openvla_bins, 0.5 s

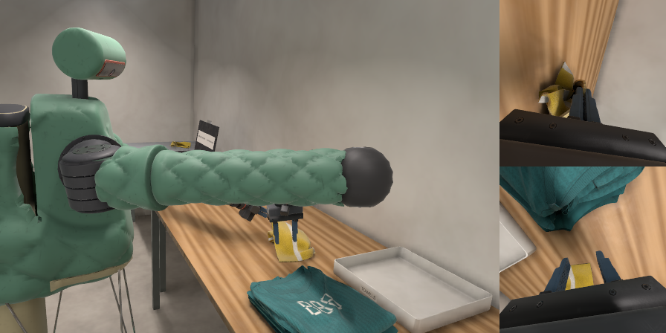R 119 240 1245, 6 97 25, -99 10 -14, 49. L 84 202 1539, 80 46 38, 51 -86 -5, 3. Base. Camera 644, 5 -97 -23

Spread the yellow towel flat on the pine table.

123 138 171 127 132 126 100 128 128 128 128 128 128 0 128 128 128
